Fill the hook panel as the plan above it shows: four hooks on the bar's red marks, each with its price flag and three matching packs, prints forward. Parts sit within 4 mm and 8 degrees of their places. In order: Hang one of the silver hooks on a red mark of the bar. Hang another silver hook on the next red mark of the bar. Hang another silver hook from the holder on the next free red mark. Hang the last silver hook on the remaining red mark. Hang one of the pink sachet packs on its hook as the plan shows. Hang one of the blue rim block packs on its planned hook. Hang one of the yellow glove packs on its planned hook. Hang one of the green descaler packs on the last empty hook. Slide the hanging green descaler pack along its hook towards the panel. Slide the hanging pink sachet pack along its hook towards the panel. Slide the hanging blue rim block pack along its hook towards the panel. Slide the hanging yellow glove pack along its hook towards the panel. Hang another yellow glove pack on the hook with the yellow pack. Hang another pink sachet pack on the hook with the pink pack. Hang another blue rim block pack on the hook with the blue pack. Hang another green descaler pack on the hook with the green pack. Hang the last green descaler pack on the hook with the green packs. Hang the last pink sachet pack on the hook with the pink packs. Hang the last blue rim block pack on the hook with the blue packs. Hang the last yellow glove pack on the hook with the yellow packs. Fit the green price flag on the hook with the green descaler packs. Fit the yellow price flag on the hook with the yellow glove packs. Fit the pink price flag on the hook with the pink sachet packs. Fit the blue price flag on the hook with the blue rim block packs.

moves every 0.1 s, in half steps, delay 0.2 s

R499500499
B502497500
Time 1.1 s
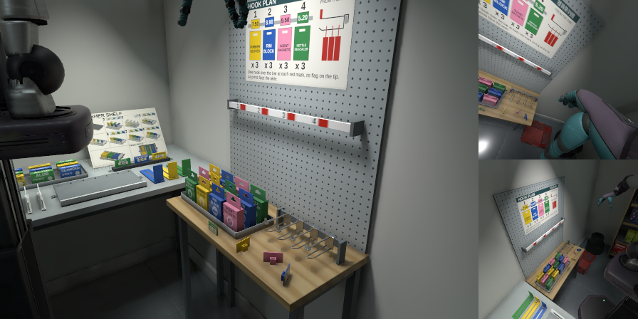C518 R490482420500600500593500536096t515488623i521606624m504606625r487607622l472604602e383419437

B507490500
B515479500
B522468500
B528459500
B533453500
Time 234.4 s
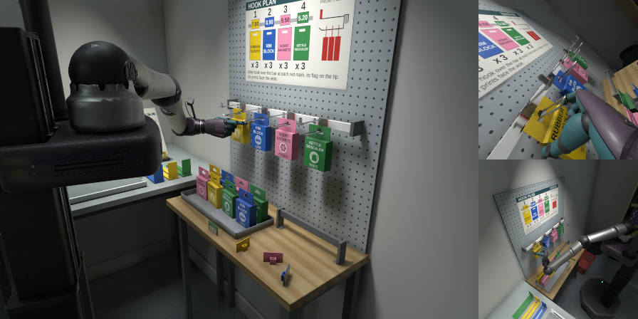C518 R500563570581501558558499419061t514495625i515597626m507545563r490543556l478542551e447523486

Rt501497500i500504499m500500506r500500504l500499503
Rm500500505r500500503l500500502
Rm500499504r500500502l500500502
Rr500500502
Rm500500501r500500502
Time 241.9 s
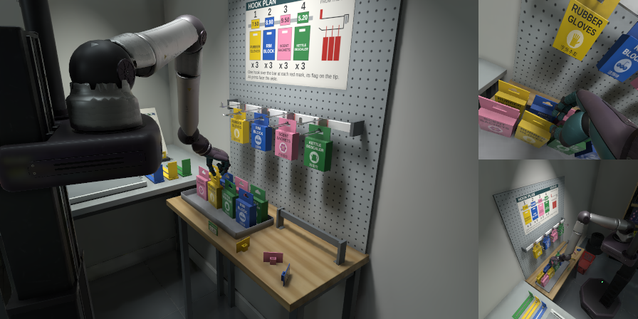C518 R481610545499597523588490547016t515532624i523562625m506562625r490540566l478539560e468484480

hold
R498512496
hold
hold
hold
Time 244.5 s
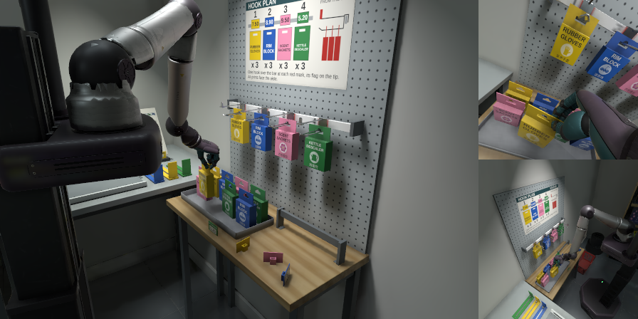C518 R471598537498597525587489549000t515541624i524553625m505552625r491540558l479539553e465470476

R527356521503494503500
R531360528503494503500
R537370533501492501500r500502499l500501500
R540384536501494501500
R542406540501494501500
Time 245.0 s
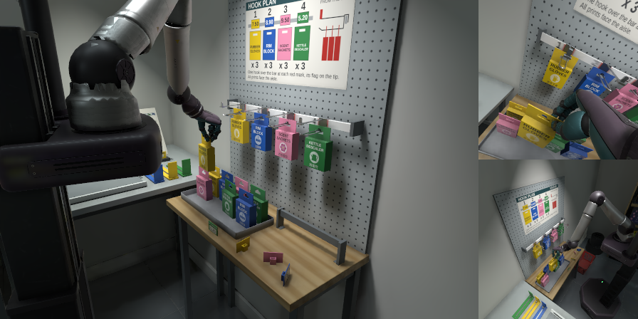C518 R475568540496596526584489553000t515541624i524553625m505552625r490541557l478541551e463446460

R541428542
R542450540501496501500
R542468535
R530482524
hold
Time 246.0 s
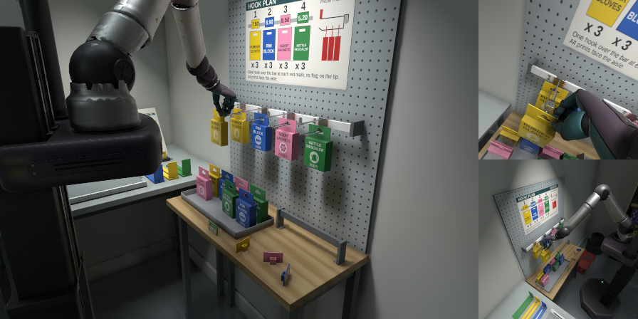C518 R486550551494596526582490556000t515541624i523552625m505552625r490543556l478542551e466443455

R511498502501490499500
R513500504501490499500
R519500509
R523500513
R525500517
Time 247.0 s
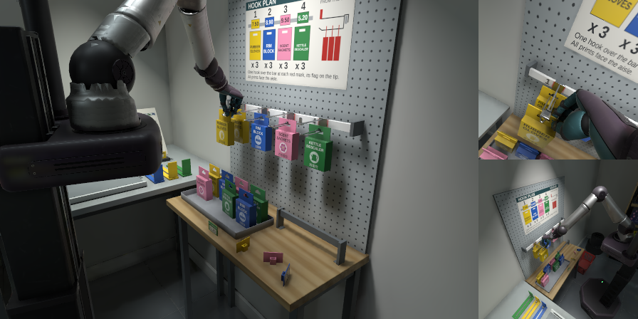C518 R493551556493596527579489561000t515541624i522552625m505552625r490543556l478542551e470447457

R527496518
R525496517
R522500512
R515504508
hold
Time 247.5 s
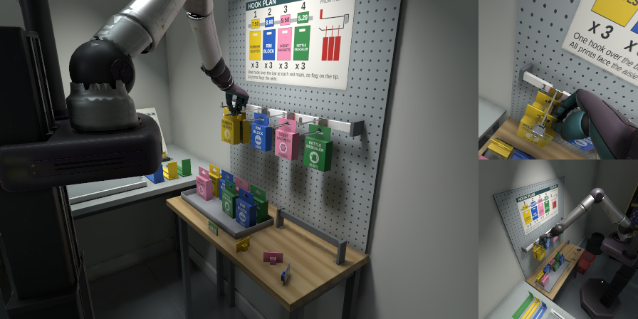C518 R499551560493596527579489561000t515541624i522552625m507552625r490543556l478542551e474450458

hold
hold
hold
Rt501515494i499492497m499494497
Rt500505498i500497499m499498499
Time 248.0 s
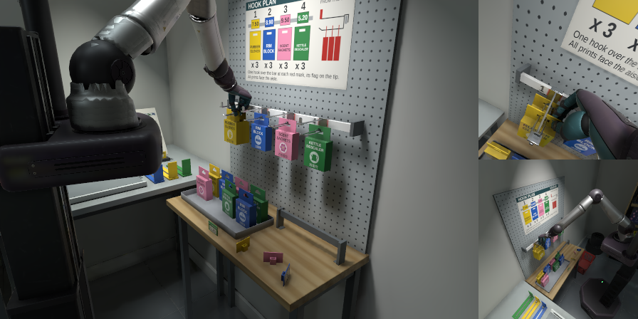C518 R500552561493596527579489561000t515541624i522552625m507552625r490543556l478542551e475451459

Rt500499500i500501500m500501500
Rt500497500i500503500m500503500
Rt500497500i500504500m501504500
Ri500503500
Rt500499500m500503500
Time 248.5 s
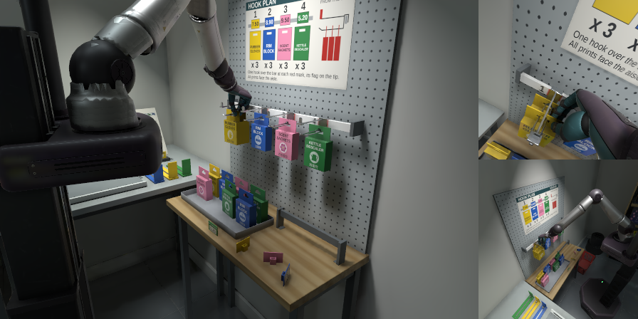C518 R500552561493596527579489561003t515538624i523555625m507555625r490543556l478542551e475451459

Rr500499502l500499501
R498494496
R498478496l500499501
R498458493r500500503l500500503
R493448483m499500500r500500504l501499503
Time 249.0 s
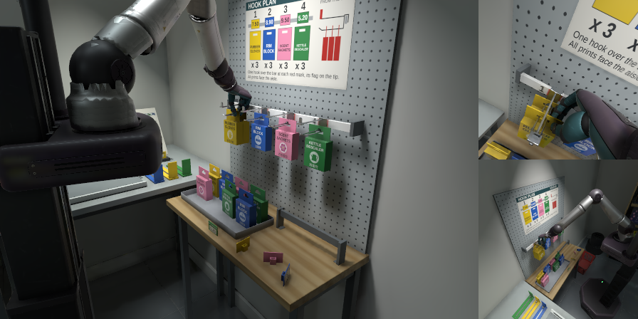C518 R500551561493596527579489561006t515537624i523557625m507558625r490542558l478541552e475451459

R485450468i501501500r500499503
R464476447500502500500r500500502l501498503
R447510431499502499500r500500502l501499503
R431550425t500499500r500500502l501499503
R425582428497502500500r500500502l500500502
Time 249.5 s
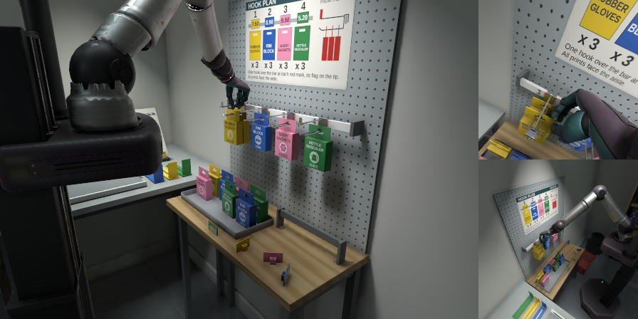C518 R496545555494596527579488560006t515536624i524558625m506558625r490542562l479539557e472444453

R426606442497504500500r500500502l500500502
R428620460
R431628487r500499501
R436630512499502499500r500499501
R438628536499502499500
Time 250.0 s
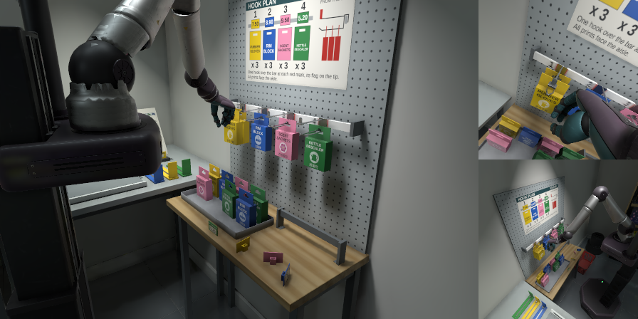C518 R483565545494597525580489559007t514536624i524558625m506558625r490541565l479539559e468448460

R442626553r500499501
R447624562499504499500
R451622566
R458620565
R466614559499502499500
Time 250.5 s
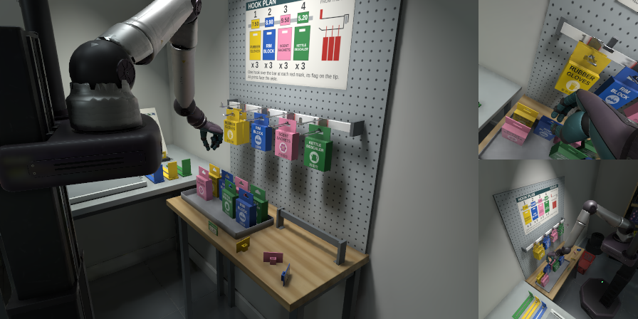C518 R473588553495597524581490558007t515536624i524558625m506558625r490540566l479539559e466465473

R478598545
R487578529
R495550514
hold
hold
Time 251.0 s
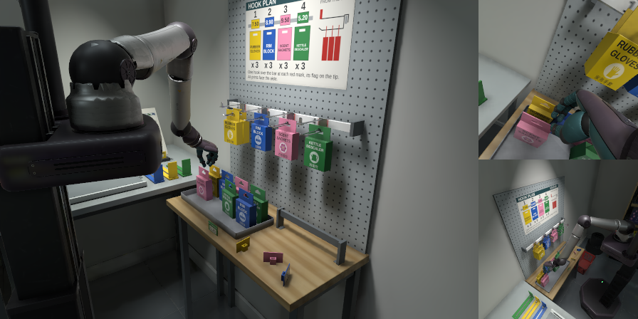C518 R467609564496597523582490557007t515536624i524558625m506558625r490540566l479539559e460490484

hold
hold
hold
R499510499t500496500i500504500m500504500
R499522499500502500500
R499532499i500504500
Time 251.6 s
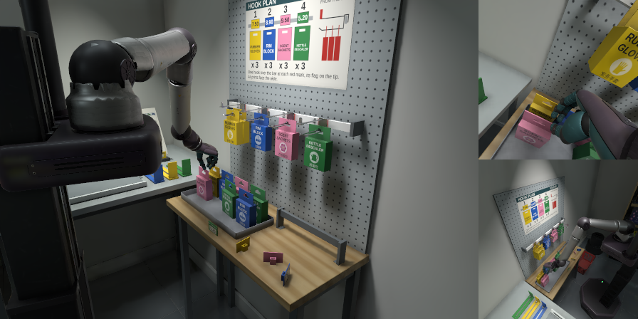C518 R467611564496597523582490557009t514535624i524558625m506559625r490540566l479539559e460491484

R499532499
R500524497
hold
hold
hold
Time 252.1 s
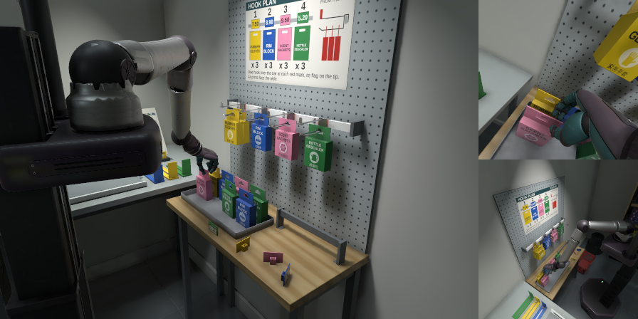C518 R467616564496597523582490556015t514532624i524562625m506562625r490540566l479539559e459496485

hold
Rt501505500i500495500m500495500
hold
Ri500495500m500495500
Rt500504500i500495500m500495500
Rt500504500i500495500m500495500
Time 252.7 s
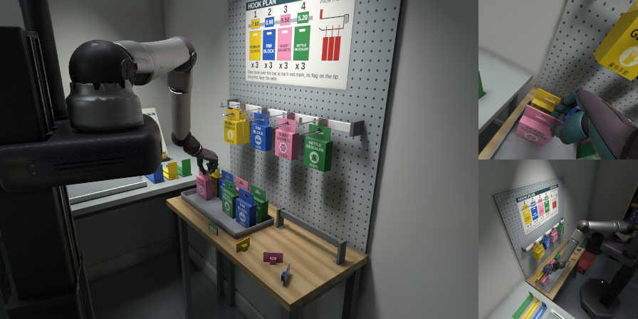C518 R467616564496597523582490556007t515536624i524558625m506558625r490540566l479539559e459497485

Ri500495500m500495500
Rt500504500i500495500m500496500
Rt500504498i499498499m500498498
Rt501512495i498495497m499495496r500500498l500501498
R497496497t502519492i497493496m499492495r500500497l501500497
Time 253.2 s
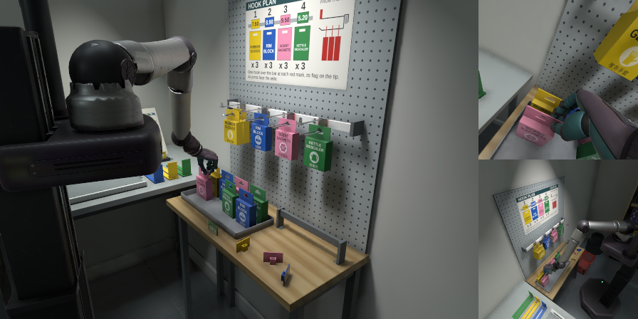C518 R467616564496597523582490556000t515538625i524553626m507553626r490540566l479539559e459497485

R498490496t502519492i498492496
R501470490m499491496r500500497l501500497
R506452478t502517493r500500497
R513432455l500500498
R522420431r500500497l500500498
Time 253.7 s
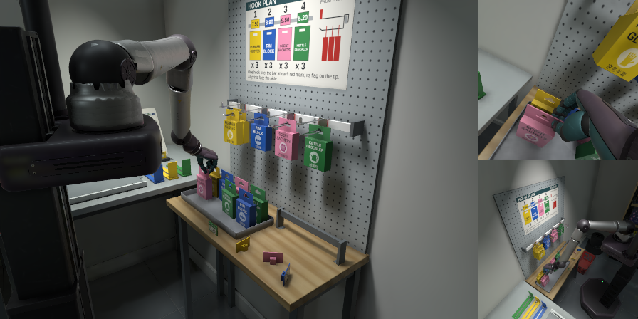C518 R468613563496597523582490556000t515541623i524553625m506552625r491540562l479539555e460493485

R530414409503500500500
R535416395r500500497l500501498
R538426395501500501500
R536436400
R535444410r499501499l500501499
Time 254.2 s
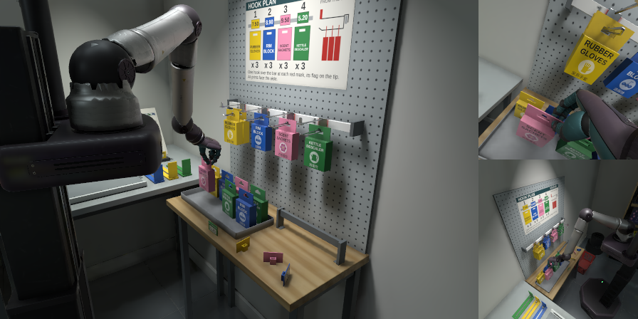C518 R473599550497597524582489556000t515541623i524553625m506552625r491540558l479540553e465477479

R535448416
R542446414
R550440405501500501500r500502499l500501499
R561434396
R568428389
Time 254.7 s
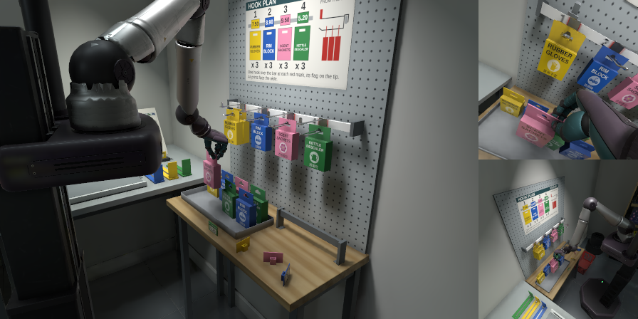C518 R481588532496597524582489556000t515541623i524553625m506552625r490541557l478541552e472462469

R573426385501500501500
R574424384
R576424385501500501500
R579424388
R582422391
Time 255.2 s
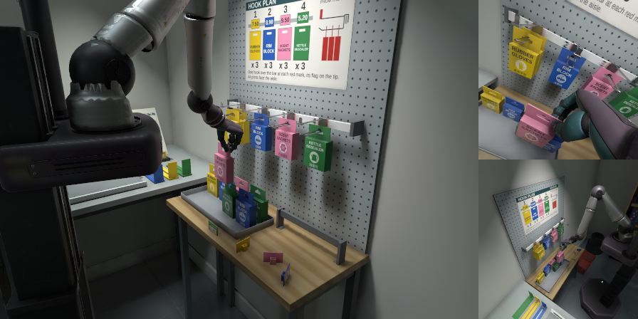C518 R496573509495596526582489556000t515541623i524553625m506552625r490542556l478542551e481444447

R586422398501500501500
R590422414
R593424435
R589434470501500501500
R584446500
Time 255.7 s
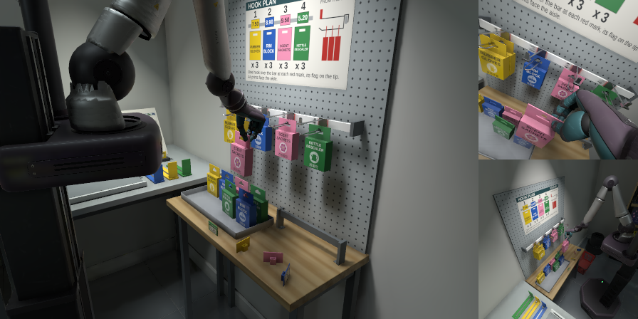C518 R513558491495596527582489556000t515541623i524553625m506552625r490542556l478542551e482433423

R572464522
R558474531
R538486523
hold
hold
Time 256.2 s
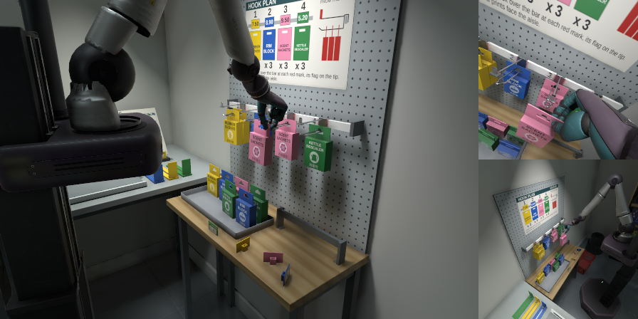C518 R527550494494596527582490556000t515541623i524553625m506552625r490542556l478542551e483432419

hold
hold
R503500500499498499500t501517493i498491496r500501499
R506500503497494497500
R509500505497492495500
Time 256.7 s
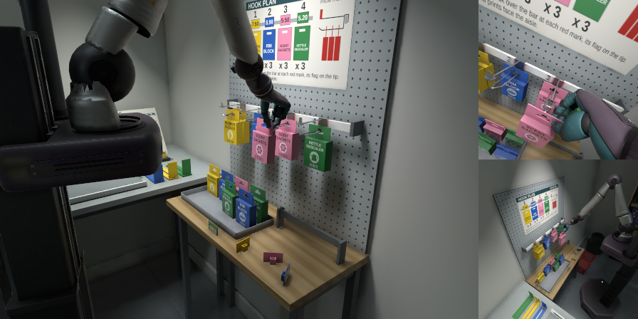C518 R528550495494596527582489556000t515541623i524553625m506552625r490542556l478542551e483432419

R512500505497492495500
R518500510
R522500514
R525502517
R527502518
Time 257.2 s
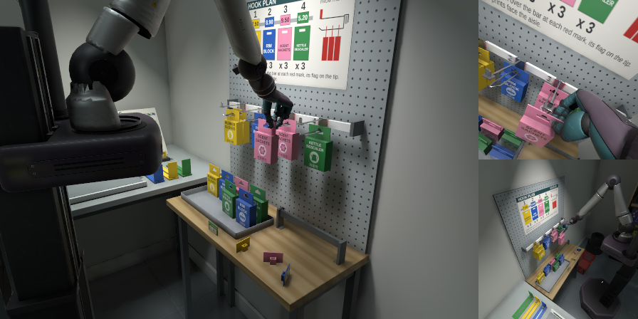C518 R531551497496597525580489559000t515541623i524552625m506552625r490543556l478542551e485434420

R528502517
R528500517
R528498517
R527498518
R528496520
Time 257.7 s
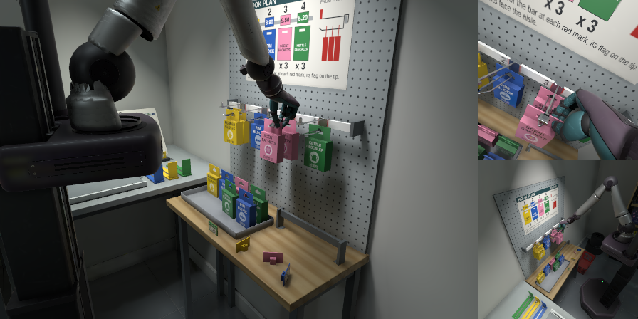C518 R537551501495597525580489559000t515541623i524552625m506552625r490543556l478542551e488437423

R527498518
R521500513
R515504508
hold
hold
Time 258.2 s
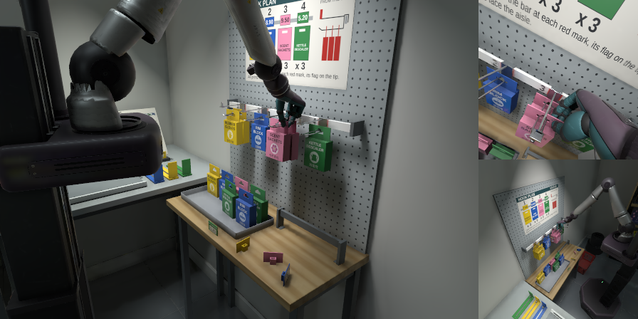C518 R542552505495597525580489559000t515541623i524552625m506552625r490543556l478542551e490439425

hold
hold
Rt501513495i498493497m500493496
Rt500504499i499498499m500498499
Rt500499500i500501500m500501500
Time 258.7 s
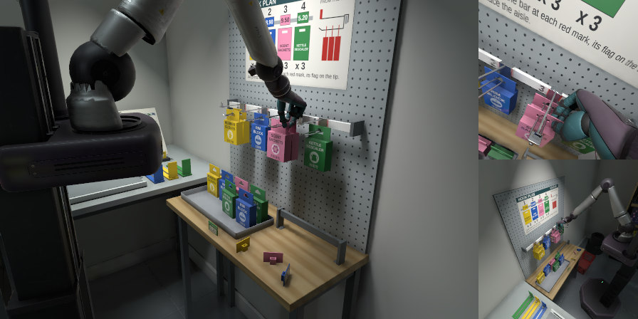C518 R542552505496597525580488559000t515541623i524552625m506552625r490543556l478542551e490439426

Rt500497500i500503500m500503500
hold
hold
R500494497t500501500i500501500m500502500r500499501l500499501
R500478497t500500501i500502500m500502500r500499502
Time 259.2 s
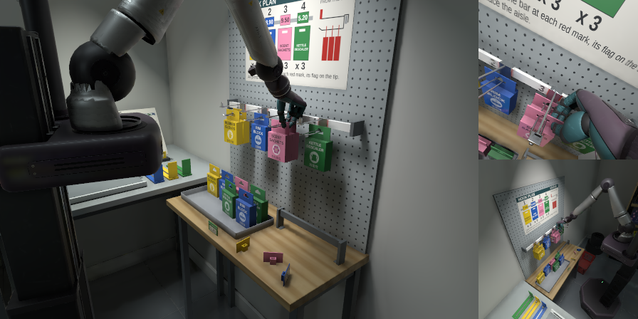C518 R542552505496597525580488559003t515537624i524555625m506555625r490543556l478542551e490439426

R500460494t500499500r500498506l501498505
R495448485r500499505l500499504
R486450471t500499500i500501501l500499503
R469474451r500500502l500500502
R451506435499502499500r500500502
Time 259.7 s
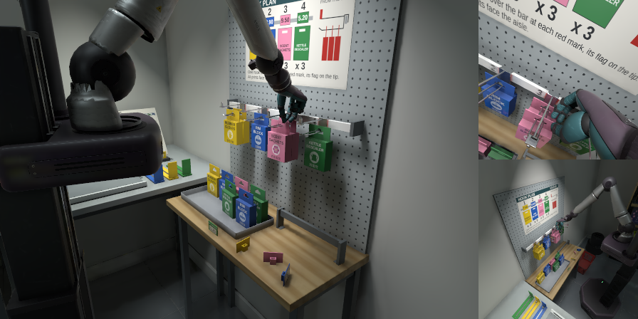C518 R542546503496597525580488559006t514537624i524557625m506557625r490541561l478540555e487436423

R438546426
R430576429497502500500r500500502l500500502
R430602440r500500502
R435616458
R439628481r500500502l501500501
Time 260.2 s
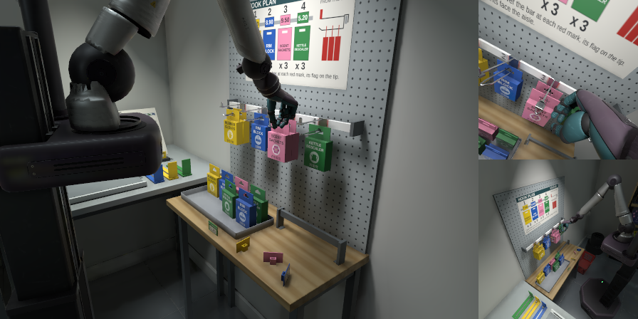C518 R532552492497597524580488559006t514536624i524558626m506557625r490541564l478540557e485433418

R445632502500502500500l501500501
R449632521r500499501
R451632534e559610590
R453630547500502500500e549616592
R457628551e538622593
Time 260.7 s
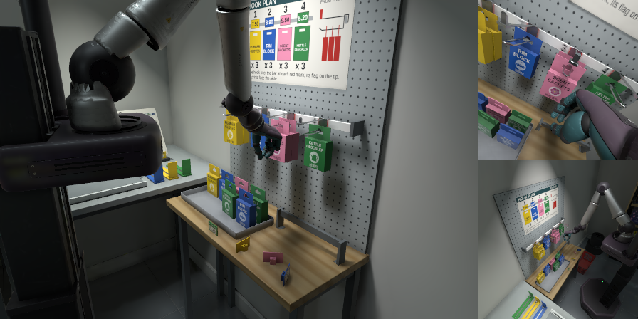C518 R520580492496597524581489558006t514536624i524558626m506557625r490540566l479540559e500451430

R463624550499502499500e527620586
R470616546499502499500
R481600534
R488578522500502500500
R496550510
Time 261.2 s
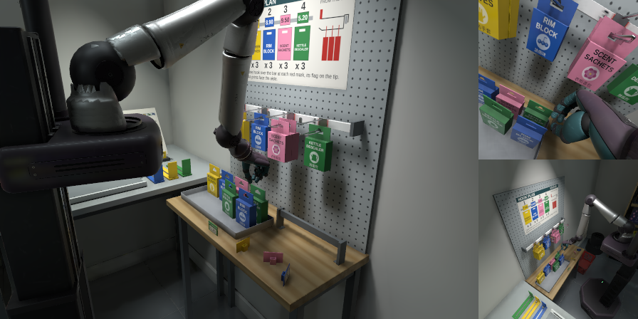C518 R514604501496597523581490557006t514536624i524558626m506557625r490540566l479540559e506473447

hold
hold
hold
hold
R497512497t501495500i500504500m500505500
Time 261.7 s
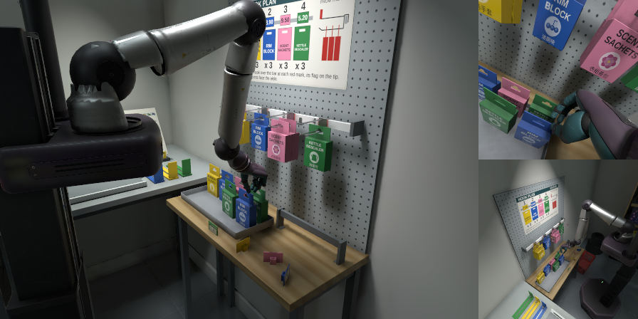C518 R513610503497597523582490557006t514536624i524558626m506557625r490540566l479540559e507480449

R496526499
R496534499
R497534497
R500524497
hold
hold
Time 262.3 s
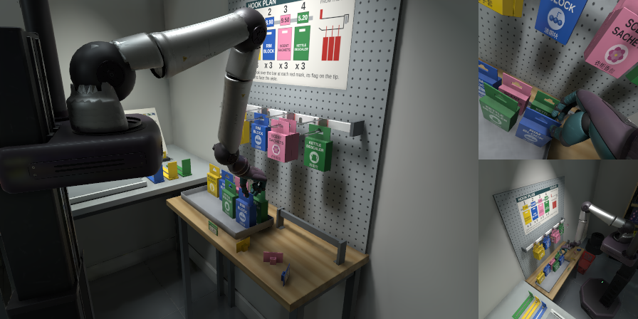C518 R513615503496597523582490557015t515532624i524562626m506562625r490540566l479540559e508485450

hold
hold
Rt500505500i500494500m500496500
hold
R497498497i500493499m500496500
Rt500504500i500493499m500495500
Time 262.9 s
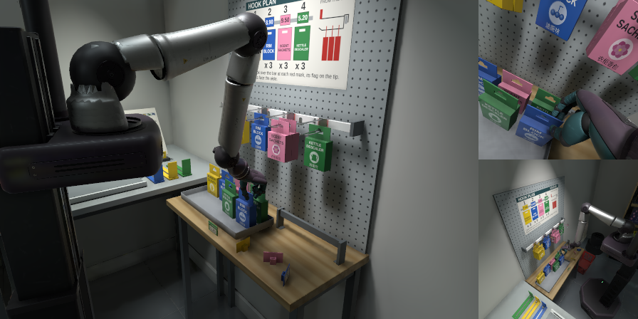C518 R513617503497597523582490557012t515533624i524559626m506560625r490540566l479540559e508486451

Rt500504500
Rm500495500
Rt499499500i499500500m500495500
Rt500504498i499498499m500499499
Rt501512496i498494498m500497498r500501498l500500499
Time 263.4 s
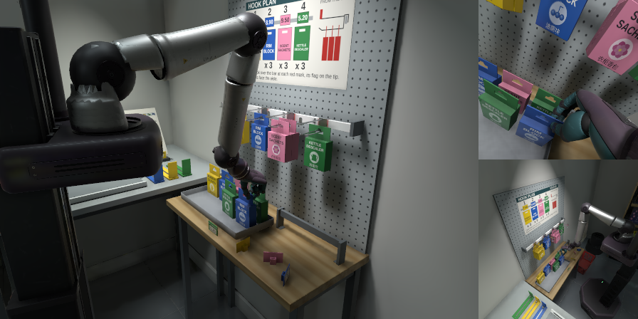C518 R513617503497597523582490557000t515538625i524552625m506554625r490540566l479540559e508486451

R500496497t502519493i498491497m500495496r500500497l500500497
R500490497t502519493i498491496m500493496
R500472497i497490496m499492496r500500497
R498454496r500500497l501501498
R498432496l501501498
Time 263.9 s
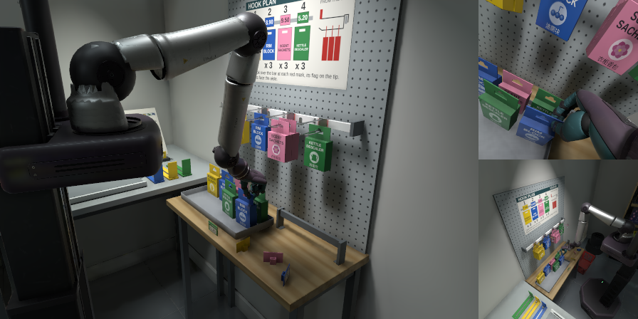C518 R513616503496597523582490557000t515540624i524551625m507553624r491540563l479540556e508485450

R498416493501500501500i498489495r500500497l501501498
R497400492l500500498
R494386492r499500497l500500498
R488372495501500501500
R480366501503500503500i497491496r500501498l500501498
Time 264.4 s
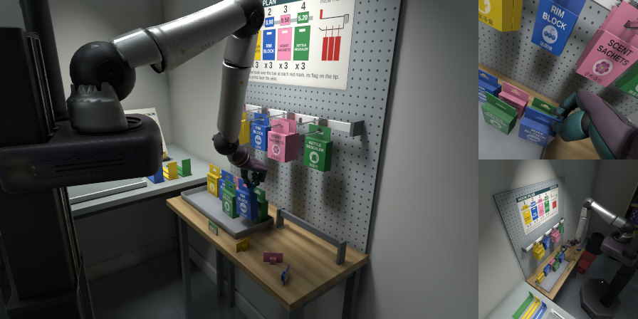C518 R513602502496597523582490556000t515540624i524551625m505553624r491540559l479541553e504469446

R470366513
R462370525
R458374538501500501500i498490496r499501499
R457378548503500503500
R463386556
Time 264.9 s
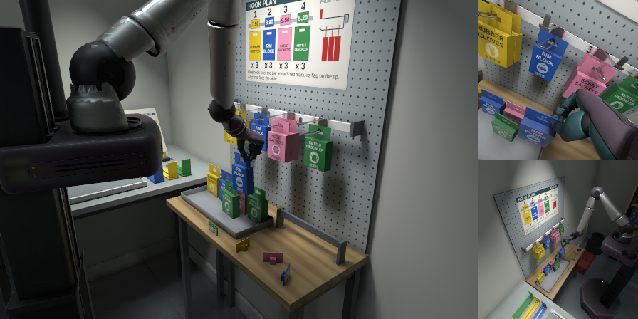C518 R508576505495597525582490556000t515540624i523552625m505553624r491541557l479542551e489446441

R474394560r500502499
R492410560
R506428556501500501500
R521450548
R529468539
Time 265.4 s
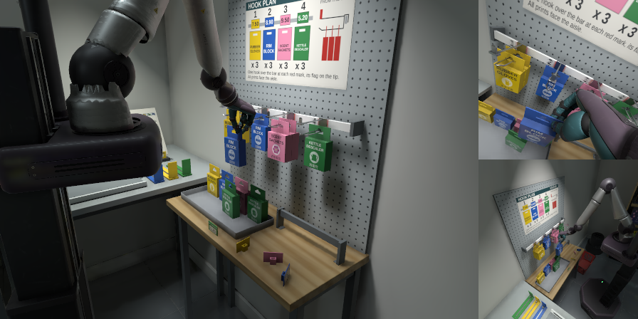C518 R503557515494596526582490556000t515540624i524551625m505553624r490543556l479542551e473435439

R524482524
R513490512
hold
hold
hold
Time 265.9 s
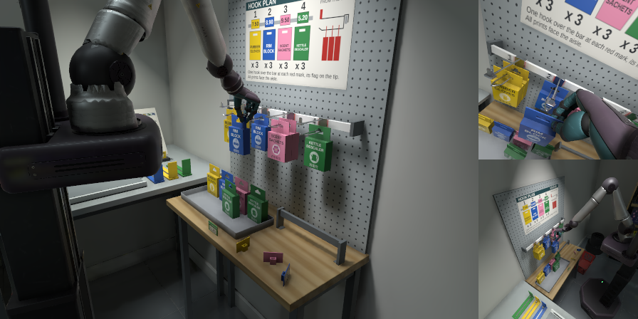C518 R507551522494596526582490556000t515540624i524551625m505553624r490543556l479542551e467434442

R509498502503504503500t503518493i497489495
R517500508503506505500
R526500513503506505500
R529502515
R528502517
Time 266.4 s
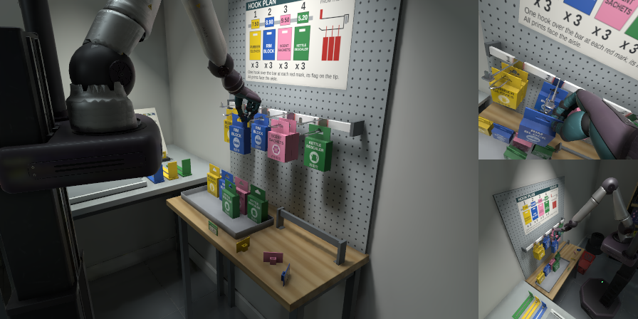C518 R509551524493596527584491554000t515540624i525551625m505553625r490543556l479542551e467435443

R528502517
R528502517
R527500518
R527498518
R527496518
